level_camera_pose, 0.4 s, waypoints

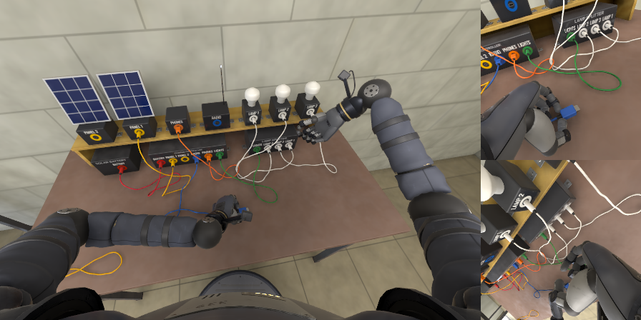R 181 425 440, -95 26 -17, 20 94 28, 7, tips 18 31 106, 18 63 108, 6 44 74, -10 41 66, -21 39 59. L -5 644 253, 41 91 7, 17 0 -99, 4, tips 18 -33 106, 18 -60 108, 7 -45 62, -10 -44 56, -22 -42 51. Base. Head 0 53. Camera 656, 0 80 61, 100 0 0
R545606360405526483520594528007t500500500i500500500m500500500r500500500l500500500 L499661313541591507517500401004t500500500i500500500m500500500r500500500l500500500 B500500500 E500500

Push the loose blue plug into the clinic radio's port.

Ri500500501l501500500 L499664313542591506515500401000t500491495i502511494m500499499r500501499l500499499
